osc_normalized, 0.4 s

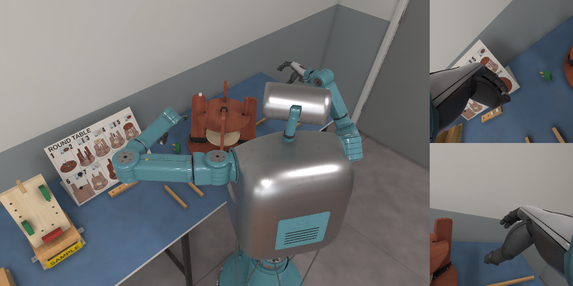R 619 -200 379, 43 51 -74, 88 -5 47, 81, tips 15 -2 124, 21 95 126, 4 94 125. L 464 412 212, -2 -5 -100, -79 -62 4, 8, tips 15 -35 125, 21 -57 125, 4 -58 125. Base. Camera -607 409 1216, 70 -16 -70, -21 -98 2

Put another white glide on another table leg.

[0.000, 0.000, 0.000, 0.000, 0.000, 0.000, -0.69, 0.000, 0.000, 0.000, 0.000, 0.000, 0.000, 0.000, 0.000, 0.000, 0.089, -0.469, 0.340, -0.005, -0.018, -0.215, 1.00, 0.000, 0.000, 0.000, 0.000, 0.000, 0.000, 0.000, 0.000, 0.000, 0.000, 0.000, 0.000]
